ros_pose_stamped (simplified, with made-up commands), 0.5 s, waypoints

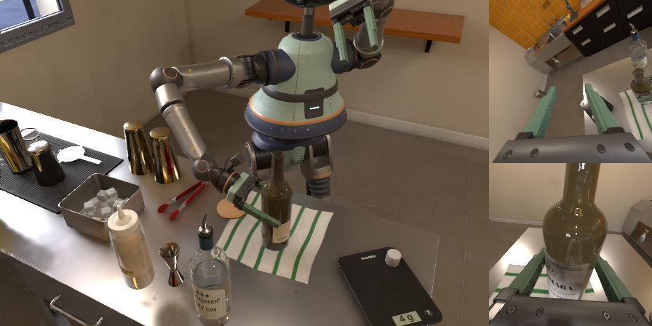R 566 -302 147, 69 67 -26, 70 -72 0, 76. L 550 -147 530, 84 -27 -47, -52 -65 -56, 52. Camera 1181 -593 821, -75 24 -61, 32 95 -2
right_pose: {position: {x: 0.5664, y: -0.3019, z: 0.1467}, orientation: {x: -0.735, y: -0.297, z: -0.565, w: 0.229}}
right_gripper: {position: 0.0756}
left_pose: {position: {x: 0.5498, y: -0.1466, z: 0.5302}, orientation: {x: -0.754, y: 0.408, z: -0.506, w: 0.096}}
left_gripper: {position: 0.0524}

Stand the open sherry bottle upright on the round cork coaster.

right_pose: {position: {x: 0.5359, y: -0.3103, z: 0.1537}, orientation: {x: -0.721, y: -0.331, z: -0.555, w: 0.251}}
right_gripper: {position: 0.0656}
left_pose: {position: {x: 0.5488, y: -0.1459, z: 0.5308}, orientation: {x: -0.754, y: 0.408, z: -0.506, w: 0.097}}
